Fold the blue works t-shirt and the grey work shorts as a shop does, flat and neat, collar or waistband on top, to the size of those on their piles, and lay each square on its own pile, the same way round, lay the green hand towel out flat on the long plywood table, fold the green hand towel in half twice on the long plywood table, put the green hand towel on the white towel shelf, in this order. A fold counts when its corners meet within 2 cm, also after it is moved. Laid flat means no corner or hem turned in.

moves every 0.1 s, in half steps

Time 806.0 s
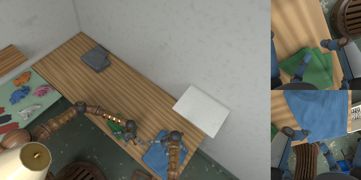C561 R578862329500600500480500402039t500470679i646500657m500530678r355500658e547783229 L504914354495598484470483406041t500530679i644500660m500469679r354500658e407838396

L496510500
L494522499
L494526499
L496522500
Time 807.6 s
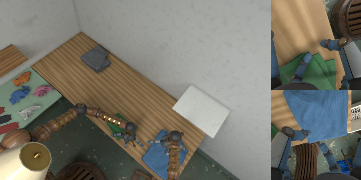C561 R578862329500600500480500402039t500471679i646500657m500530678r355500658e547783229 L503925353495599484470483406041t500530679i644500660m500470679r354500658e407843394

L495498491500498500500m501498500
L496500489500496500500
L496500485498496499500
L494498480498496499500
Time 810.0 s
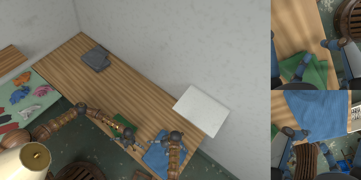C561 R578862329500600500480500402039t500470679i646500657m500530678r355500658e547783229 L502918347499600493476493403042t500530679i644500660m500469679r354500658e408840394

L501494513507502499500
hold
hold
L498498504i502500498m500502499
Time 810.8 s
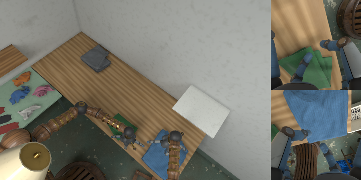C561 R578862329500600500480500402039t500470679i646500657m500530678r355500658e547783229 L504918351499600498474497404036t500528678i642500661m500473678r355500658e409838395

L506502527507508499500
L507504525507508499500i503500497m500498501
L505504524507508499500
L503506519507508499500
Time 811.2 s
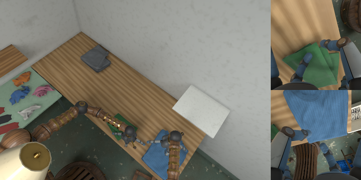C561 R578862329500600500480500402039t500470679i646500657m500530678r355500658e547783229 L505920357499600503468502405039t500529679i646500657m500471679r354500657e410836395

L502506516507508499500
L500508511507508499500
L499510506507506499500
L498514504
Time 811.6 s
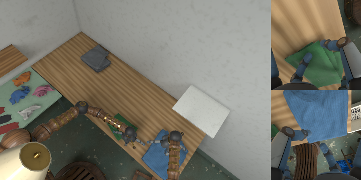C561 R578862329500600500480500402039t500470679i646500657m500530678r355500658e547783229 L506922360500600508463507407039t500530679i646500657m500471679r354500657e411835395

L497516501
L497518501
L497516501e504516491
L497510501
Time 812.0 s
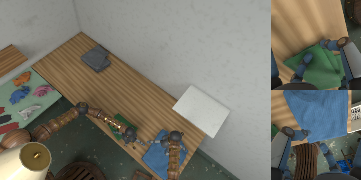C561 R578862329500600500480500402039t500470679i646500657m500530678r355500658e547783229 L506926360500600508463507407038t500530679i646500657m500472678r354500657e411837394

L497506501
hold
L496502498500500500500m501498501
hold
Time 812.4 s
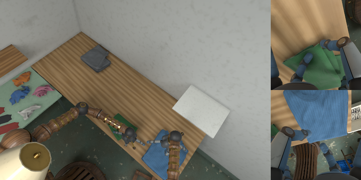C561 R578862329500600500480500402039t500470679i646500657m500530678r355500658e547783229 L506926360500600509463508407038t500529679i646500657m500472678r354500657e411838393

Lm501497502
Lt500496500m501500502
L497502501500500500500t500494500m501503501
L497502503503500499500t500494500m501504501
L497502503t500494499m501504500
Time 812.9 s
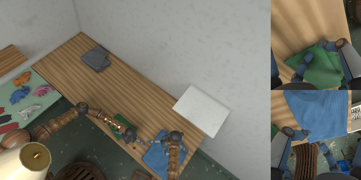C561 R578862329500600500480500402039t500470679i646500657m500530678r355500658e547783229 L506926361500600510463509408030t500524679i646500657m500475679r354500657e411837394

L497502501t500494499m500504500
L499504502503500499500t500495500m500505500
L499502502t500496500m500499500
L497502503503500499500t500496500
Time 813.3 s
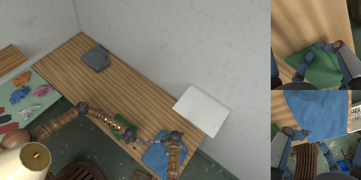C561 R578862329500600500480500402039t500470679i646500657m500530678r355500658e547783229 L507926361501599512463512408019t500518679i646500657m499479678r354500657e411837393

L497502503t500495500
L498500504501500498500t500495500
L500500504503500499500t500495500
L499500506503500499500t500495500
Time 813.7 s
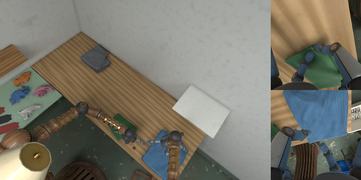C561 R578862329500600500480500402039t500470679i646500657m500530678r355500658e547783229 L507926362502599514463514408014t500512679i646500657m500478677r354500657e411837393

L498500505503500499500t500495500
L498500505503500499500t500494500
L498500504503500499500t500494500m500498501
L498500504t500493500
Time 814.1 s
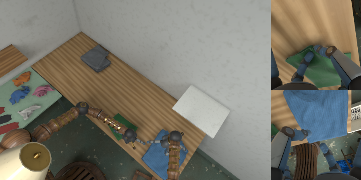C561 R578862329500600500480500402039t500471679i646500657m500530678r355500658e547783229 L507926363503599516463516408010t500506680i646500657m500476678r354500657e412836394

Lt500493495i497500502m500508497r502500501
L497502501t500489491i493500506m500517492r506500505
Lt500487489i492500506m500521489r507500506
Lt500489492i492500506r508500506
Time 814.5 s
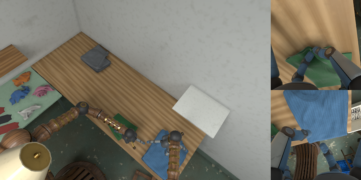C561 R578862329500600500480500402039t500470679i646500657m500530678r355500658e547783229 L507927363503599516463516409002t500501677i640500662m500480677r359500662e412836394

Li492500506r508500506
Li492500505r508500506
Li492500505r508500505
Li492500505r508500505
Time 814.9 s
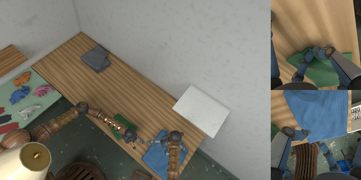C561 R578862329500600500480500402039t500471679i646500657m500530678r355500658e547783229 L507927363503599516463516409002t500501677i630500669m500480677r369500669e412836394

Li492500505r508500505
Li492500504r508500505
Li492500504r507500504
Li493500504
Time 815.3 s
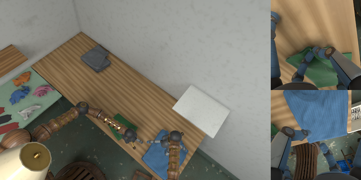C561 R578862329500600500480500402039t500470679i646500657m500530678r355500658e547783229 L507927363503599516463516409002t500501677i620500674m500480677r378500675e412836394

hold
Lr502500501
L496498498r502500501
L496494498
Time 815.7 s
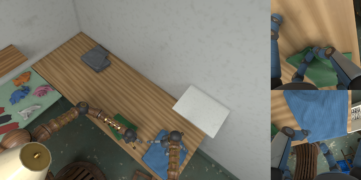C561 R578862329500600500480500402039t500471679i646500657m500530678r355500658e547783229 L507926363503599516463516409002t500501677i616500677m500480677r380500676e412836394

L496490500
L496484500498500499500
L497478501497500501500r501500500
L497472501497498501500
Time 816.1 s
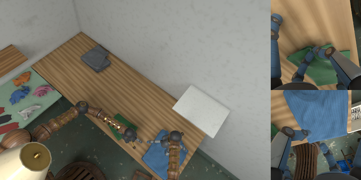C561 R578862329500600500480500402039t500471679i646500657m500530678r355500658e547783229 L507923363502599515463515408001t500501677i616500677m500480677r382500676e411835395

L497470501497496501500r502500500
L495472502496494498500r502500501
L494472504496492498500r502500501
L493472506496490500500
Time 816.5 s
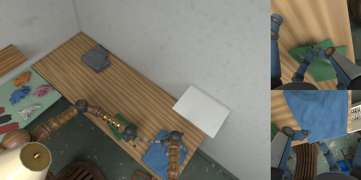C561 R578862329500600500480500402039t500470679i646500657m500530678r355500658e547783229 L507917364502599513467513406001t500501677i616500677m501480677r384500677e410832396

L491472505494490499500e491502505
L490474507495492498500
L490480507496492498500
L493482506498494499500
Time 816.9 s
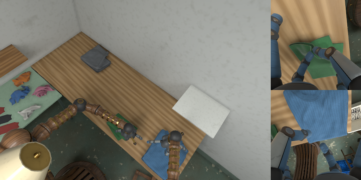C561 R578862329500600500480500402039t500470679i646500657m500530678r355500658e547783229 L505912365502600509474510404001t500501677i616500677m501480677r384500677e407832399

L494488504498496499500
L495492502
L496496500500498500500m499517491
hold
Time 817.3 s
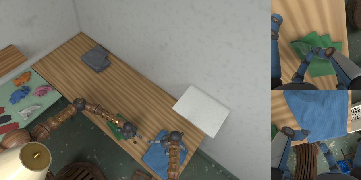C561 R578862329500600500480500402039t500470679i646500657m500530678r355500658e547783229 L505910366503600509476509403001t500501677i616500677m501480677r384500677e406831399

hold
Lt500489493
L496496500
L493492501500496500500
R496498500 L489484504500492500500
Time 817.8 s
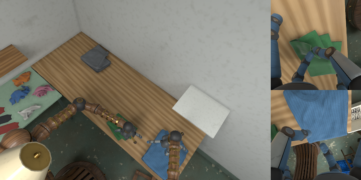C561 R578862329500600500480500402039t500471679i646500657m500530678r355500658e547783229 L504909366502600509478509403001t500501677i616500677m501480677r384500677e406831400

R494500499 L483474508498486499500
R494502499500502500500 L477464512497480501500
L472454514497476501500
R494502499 L470448518498472499500
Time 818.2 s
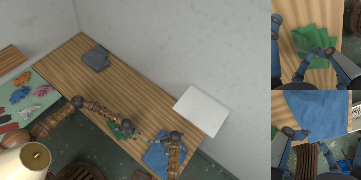C561 R577863329500600500479500402039t500470679i646500657m500530678r355500658e547783229 L499901369501600508494508400001t500501677i616500677m501481677r384500677e403829403

R493502501 L468448519497470501500e480492515
R491502500 L468450519497470501500e481496513
R491502500500502500500 L467454516497472501500e481494513
R490504502 L467456516499472502500e482494512
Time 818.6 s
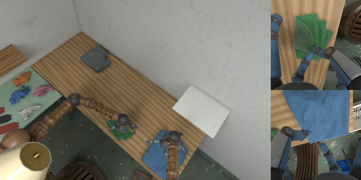C561 R576864330500600500478500402039t500470679i646500657m500530678r355500658e547784229 L492890373500600506517506402001t500501677i616500677m501481677r384500677e397827407

R488504503 L468458519499472502500e483482514
R486504503 L468460519498470499500e480462522
R485504504500502500500 L467464520498470499500e475464522
R482504505 L467466520498470499500e476482516
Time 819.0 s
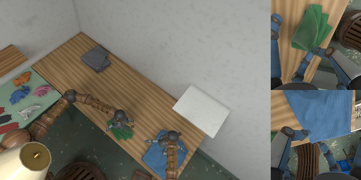C561 R574865331500600500477500403039t500470679i646500657m500530678r355500658e547784229 L486882377499600505539505408001t500501677i616500677m502481677r384500677e390821412

R481506505500502500500 L467470520498470499500e473480517
R480506506 L464472521498470499500e472468518
R477506507500502500500 L465474524498468499500e470464519
R474508508 L466476522498468499500e469482515
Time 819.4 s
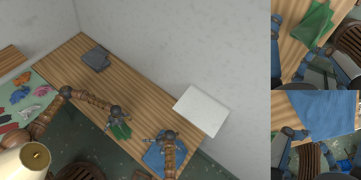C561 R569868332499600500476500403039t500471679i646500657m500530678r355500658e548785230 L479876382499600504561503421001t500501677i616500677m502481677r384500677e383815416

R474508508501502498500 L464480521497470501500e471496511
R472508509 L464482523498470499500e467504510
R467510510500502500500 L465484526498470499500e467502510
R466512509 L463488525498470499500e465494511
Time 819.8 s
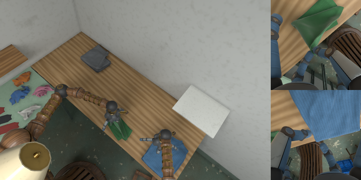C561 R563870334500600500474500403039t500470679i646500657m500530678r355500658e548786231 L471873387499600502577502437001t500501677i616500677m503481677r384500677e374815419

R465514511500502500500 L463490525498470499500e461476514
R462514512 L462490527498468499500e461470514
R458516510500502500500 L462492527498468499500e460484511
R468512508 L470494519498478499500e472502505
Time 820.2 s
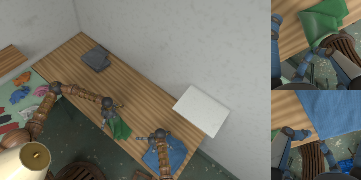C561 R555874336500600500473500404039t500471679i646500657m500530678r355500658e548787233 L463871392500600501590500457001t500501677i616500677m503481677r384500677e364810422

R483504504 L485496509500490500500e488506501
Le503504499
hold
hold
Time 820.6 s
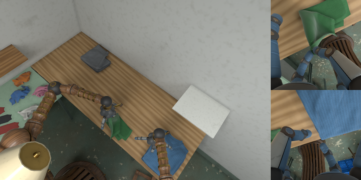C561 R554874337500600500473500404039t500471679i646500657m500530678r355500658e548788233 L463871393500600501591500459001t500501677i616500677m503481677r384500677e363810422

R498498499
hold
hold
hold
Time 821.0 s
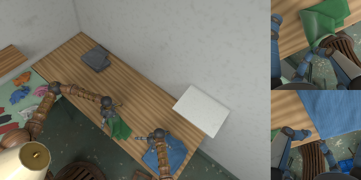C561 R555874337500600500473500404039t500470679i646500657m500530678r355500658e548788233 L462871393500600501591501459001t500501677i616500677m503481677r384500677e363810422

R478506506 L481498513500488500500
R458516510500502500500e501518518 L465496526500476500500
R449520512503504499500e501522518 L459496530498472499500
R448520514e501522518 L459498530500474500500
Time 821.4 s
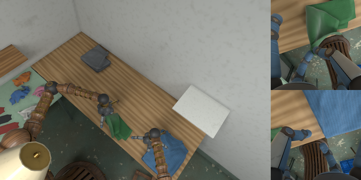C561 R546878339501600501471501404039t500471679i646500657m500530678r355500658e548790235 L456871398500600500597500475001t500501677i616500677m503481677r384500677e356811423

R448522514501502498500e500516524 L460500531500474500500
R448524514502504501500 L463502530500474500500
R447526512502504501500 L461504529500474500500
R447524512 L462502527502472501500
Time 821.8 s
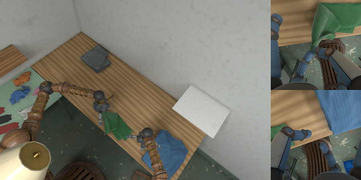C561 R535884342501600502469502405039t500471679i646500657m500530678r355500658e548793238 L447871405500600500600500495001t500501677i616500677m504481677r384500677e346812423

R443524514503502499500 L464504528502472501500
R443524514 L464506528500474500500
R446526513502502501500 L465506526500474500500
R446526513502504501500 L467506525500474500500
